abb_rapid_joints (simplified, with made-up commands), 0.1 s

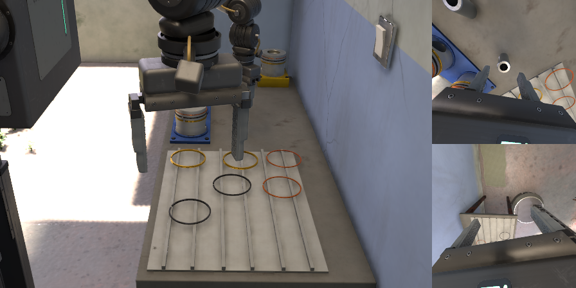R joints 149 52 -137 120 -77 30 -138, 417 -402 409, 0 0 -100, -97 -26 0, 110. L joints 89 51 -114 78 -65 5 -22, 539 474 113, 0 -1 -100, 65 -76 1, 60. Torso joints 829. Base. Camera 441 -913 700, 1 88 -47, 100 0 2
T_ROB_R: MoveAbsJ [149.3,51.5,-137.0,120.3,-77.0,30.3,-137.6], v10, fine, tool0;
T_ROB_R: g_MoveTo 110.0;
T_ROB_L: MoveAbsJ [89.3,50.9,-114.4,78.0,-65.1,4.7,-21.5], v10, fine, tool0;
T_ROB_L: g_MoveTo 60.1;
Set_torso [829.3];
Set_base [0.0,0.0,0.0];

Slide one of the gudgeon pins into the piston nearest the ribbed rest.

T_ROB_R: MoveAbsJ [149.2,51.4,-137.0,120.2,-76.9,30.3,-137.5], v10, fine, tool0;
T_ROB_L: MoveAbsJ [87.6,49.9,-114.5,76.0,-64.2,5.0,-22.3], v80, fine, tool0;
T_ROB_L: g_MoveTo 52.1;
Set_base [-0.2,0.0,0.0];
